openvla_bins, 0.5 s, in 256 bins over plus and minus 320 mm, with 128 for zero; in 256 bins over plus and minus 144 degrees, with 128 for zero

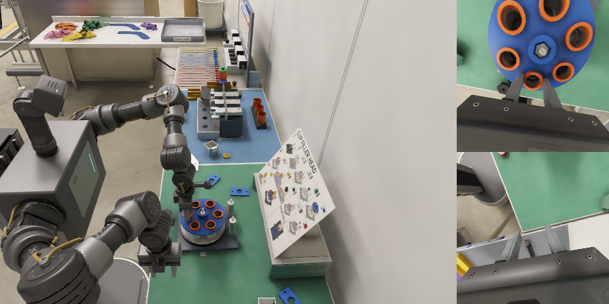R -189 353 900, -3 77 63, 100 1 4, 48. L -160 239 1204, -3 77 64, 8 64 -76, 38. Base. Camera 1869, 3 -77 -64

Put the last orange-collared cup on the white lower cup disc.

128 128 128 128 128 128 112 128 130 129 128 128 128 65 128 128 128
